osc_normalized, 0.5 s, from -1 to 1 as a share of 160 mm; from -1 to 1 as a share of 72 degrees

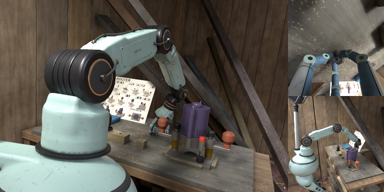R 580 -135 38, 5 39 -92, 12 91 39, 22, tips 0 -16 143, 20 7 145, -18 8 145. Base. Camera -511 -214 422, 97 13 -18, 15 -98 9

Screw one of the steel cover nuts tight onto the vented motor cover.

[-0.003, -0.016, -0.028, 0.000, 0.000, 0.000, 0.91, 0.000, 0.000, 0.000, 0.000, 0.000, 0.000, 0.000, 0.000, 0.000, 0.000, 0.000, 0.000]
